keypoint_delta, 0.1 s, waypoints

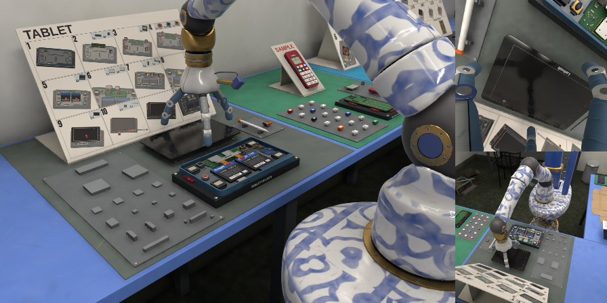R -67 387 904, -1 100 -1, -73 -1 -68, 142, tips 0 -91 141, 80 46 140, -79 46 141. Base. Camera 419, 0 45 89, 100 1 0

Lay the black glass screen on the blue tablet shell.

R501510499499501500496500504t500508503i488493506m512493506 B500500500
